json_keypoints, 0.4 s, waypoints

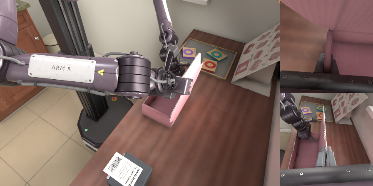R 547 -88 262, 19 76 -62, 97 -3 26, 3. L 509 108 21, 46 -1 -89, -2 -100 -1, 9. Base. Camera 628 -494 679, -34 54 -77, 85 52 -1
{"right": {"points": [524.9, -179.3, 336.8, 536.5, -87.7, 259.3, 558.3, -88.3, 265.2]}, "left": {"points": [453.3, 109.1, 127.3, 508.5, 93.8, 20.8, 509.2, 123.1, 21.0]}, "base": [0.0, 0.0, 0.000]}

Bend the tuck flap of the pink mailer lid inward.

{"right": {"points": [490.6, -177.0, 319.5, 526.0, -86.1, 248.9, 543.3, -86.8, 259.6]}, "left": {"points": [450.2, 108.1, 124.2, 507.6, 92.7, 19.0, 508.3, 121.0, 19.1]}}
